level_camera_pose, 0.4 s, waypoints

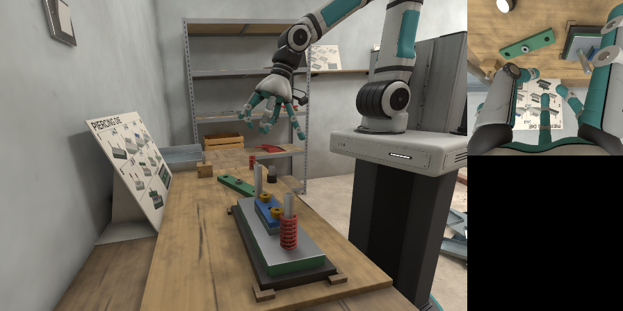R 74 85 619, -40 91 -11, -58 -34 -74, 42, tips 0 -29 146, 113 -37 129, 17 23 147, -17 23 146, -113 -36 129. Base. Camera 1112, -1 26 97, 100 6 0
R518521405460591489442466426042t500500500i500500500m500500500r500500500l500500500 B500500500

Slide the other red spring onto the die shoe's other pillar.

R517528440487599502435493425041m499500500l501500501
